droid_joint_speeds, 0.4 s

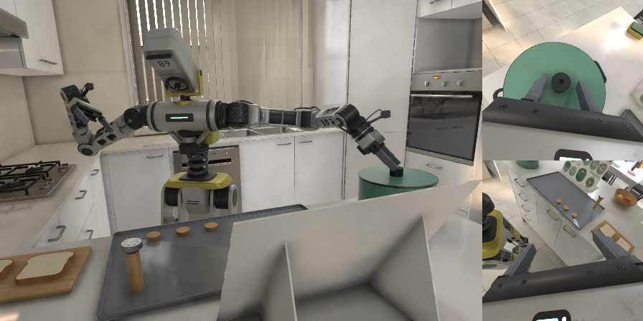R joints -9 62 59 135 -50 92 -47, 260 -256 308, 33 76 -56, 91 -11 40, 110. L joints 107 118 -97 96 -132 70 54, 238 761 173, 22 67 -71, 95 -30 1, 56. Torso joints 463. Base. Camera 1267 540 430, -94 -24 -23, -24 97 -4

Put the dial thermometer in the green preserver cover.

[0.01, 0.02, 0.00, -0.01, 0.01, -0.01, 0.01, 0.00, 0.04, -0.09, 0.05, 0.54, -0.04, 0.34, 0.26, 0.49, -0.004, 0.000, 0.000, 0.000]
